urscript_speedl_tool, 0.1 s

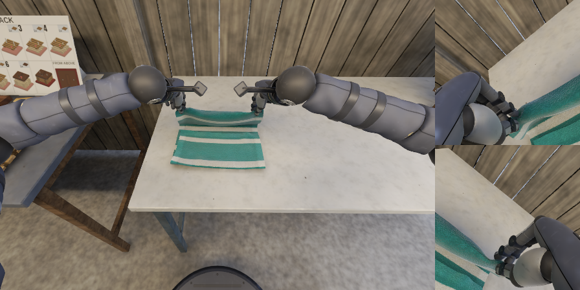R 126 359 466, -4 98 21, -4 -22 98, 0, tips 16 37 125, 26 52 126, 6 53 127, -10 43 56, -22 41 51. L -117 360 479, 2 97 23, -5 24 -97, 0, tips 15 -36 125, 21 -51 126, 4 -49 125, -12 -47 122, -27 -49 109. Base. Head 0 49. Camera 484, 0 75 66, 100 0 0

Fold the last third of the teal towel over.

speedl(in_tool([0.006, -0.101, 0.004, -0.15, -0.01, 0.00]), a=5) # right
rq_move(255) # right
set_thumb([0.000, 0.000, 0.000]) # right
set_index([0.000, 0.000, 0.000]) # right
set_middle([0.000, 0.000, 0.000]) # right
set_ring([0.000, 0.000, 0.000]) # right
set_little([0.000, 0.000, 0.000]) # right
speedl(in_tool([0.005, 0.102, 0.007, 0.11, 0.00, 0.01]), a=5) # left
rq_move(255) # left
set_thumb([0.000, 0.000, 0.000]) # left
set_index([0.000, 0.000, 0.000]) # left
set_middle([0.000, 0.000, 0.000]) # left
set_ring([0.000, 0.000, 0.000]) # left
set_little([0.000, 0.000, 0.000]) # left
set_base([0.000, 0.000, 0.00])
set_head([0.00, 0.00])
